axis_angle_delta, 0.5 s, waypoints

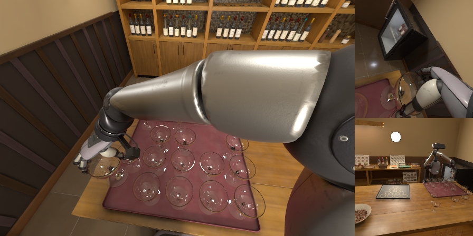R 269 225 1143, 0 0 -100, -43 90 0, 81, tips 8 -9 103, 18 88 104, 3 89 102, -11 85 102. Base. Camera 129 10 1498, 69 9 -72, 13 -99 0

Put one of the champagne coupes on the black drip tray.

position: 11.0 -4.9 1.5; rotation: 0.00 0.01 -1.00 14.7; gripper: 7.0; thumb: -0.1 1.0 0.2; index: 0.0 -0.4 0.1; middle: 0.0 -0.4 0.1; ring: 0.1 -0.3 0.1
base: 0.0 0.0 0.0
